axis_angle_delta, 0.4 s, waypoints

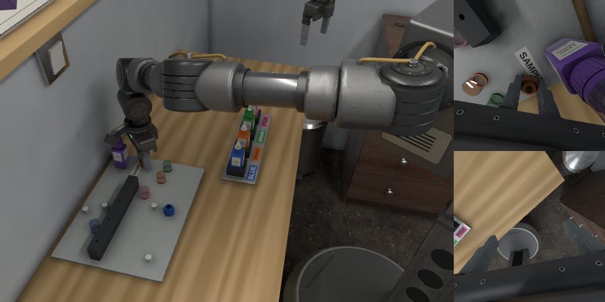R 541 -265 204, 0 0 -100, 0 -100 0, 110. L 631 406 22, 0 0 -100, 96 -27 0, 26. Base. Camera -69 847 815, 48 -55 -68, -73 -68 3

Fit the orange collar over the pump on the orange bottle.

right position: -0.1 -0.1 0.0
left position: -1.9 -2.7 4.8; rotation: 0.00 -0.01 1.00 12.8; gripper: 1.5
base: 0.0 0.0 0.0
